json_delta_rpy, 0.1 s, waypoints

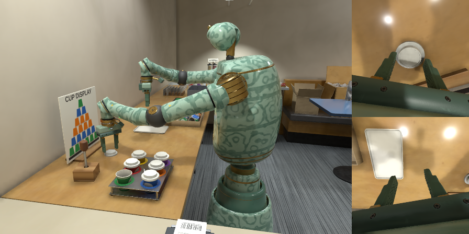R 541 -130 197, 0 0 -100, -24 97 0, 55. L 647 162 33, 0 0 -100, 61 79 0, 55. Base. Camera 113 1218 518, 18 -94 -28, -98 -19 -1

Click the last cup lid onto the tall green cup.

{"right": {"position": {"x": -0.1, "y": 0.1, "z": 0.2}, "rotation": {"roll": -0.2, "pitch": -0.5, "yaw": -0.2}}, "left": {"position": {"x": 0.0, "y": -1.8, "z": -13.7}, "rotation": {"roll": 0.0, "pitch": 0.0, "yaw": 0.1}}, "base": {"forward": 0.2, "left": 0.2, "turn_left": 0.0}}
